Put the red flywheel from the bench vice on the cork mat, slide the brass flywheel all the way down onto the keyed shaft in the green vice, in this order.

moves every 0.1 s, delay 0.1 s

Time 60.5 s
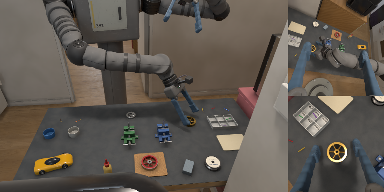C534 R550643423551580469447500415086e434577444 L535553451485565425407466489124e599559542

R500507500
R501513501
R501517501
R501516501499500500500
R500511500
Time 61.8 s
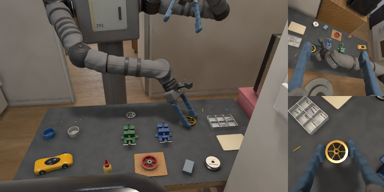C534 R550649423551580468447500415058e435581446 L535553451485565425407466489124e599559542

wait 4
R500491500500499500500
R500481500500498500500
R500466500500495500500
R499454500500491501500
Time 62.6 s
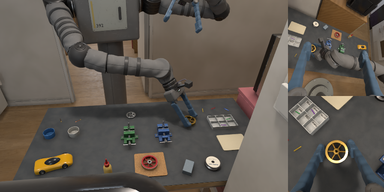C534 R550646423551580469448500414058e434578444 L535553451485565425407466489124e599559542

R492445498500487501500
R482444495500484501500
R466456490501483500500
R451471486501483500500
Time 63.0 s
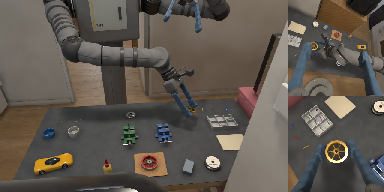C534 R547630422554580475460499408058e427569438 L535553451485565425407466489124e599559542

R440486483501483500500
R435493481501484500500
R433497480501485500500
R433499480500485500500
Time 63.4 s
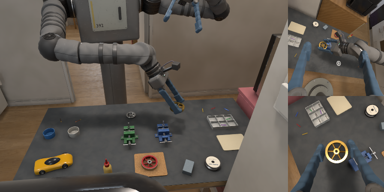C534 R530625417558580485476499403058e406567431 L535553451485565425407466489124e599559543

R432500480500485500500
R432500480500485500500
R431500480501485500500
R432501480501485500500
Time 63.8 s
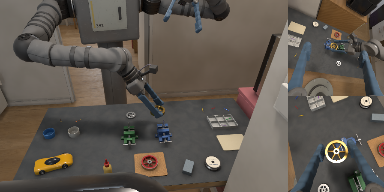C534 R509625411559580494492499400058e386566430 L535553451485565425407466489124e599559542

R436503481501486500500
R443507483500488500500
R459512488500491500500
R475516493
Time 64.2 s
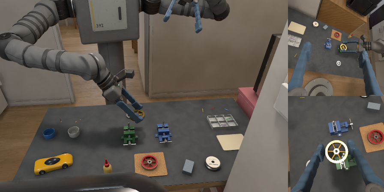C534 R490626405560580503506499400058e372566432 L535553451485565425407466489124e599559542

R488513497
R495509499
hold
R499501499
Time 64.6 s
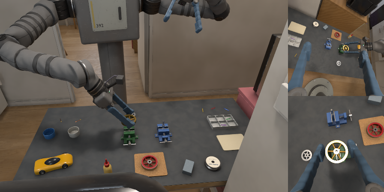C534 R485630404560580505509500400058e370568433 L535553451485565425407466489124e599559542

hold
hold
R500501500500499500500
R500502500
R501504501
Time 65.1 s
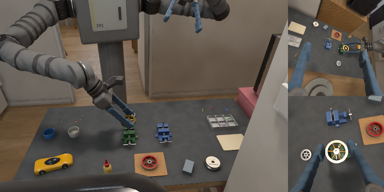C534 R485630404559580506510499400058e370568433 L535553451485565425407466489124e599559542

R501504500
R500505500
R500504500
hold
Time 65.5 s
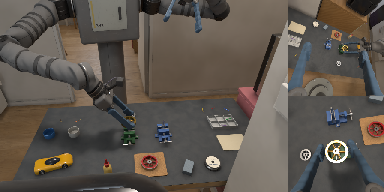C534 R485631404559580506510500401058e370569433 L535553451485565425407466489124e599559542

R500502500
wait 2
R500502500
R500504500
R500506500
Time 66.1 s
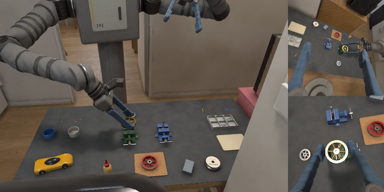C534 R485632404559580506510500401058e371569433 L535553451485565425407466489124e599559542

R500507500
R500507500
R500508500
R500508500
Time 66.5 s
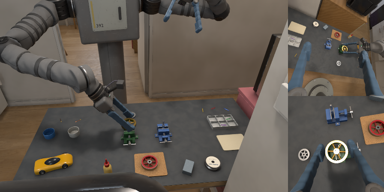C534 R485634404559580506510500401058e371571433 L535553451485565425407466489124e599559542

R500507500
R500505500
hold
hold
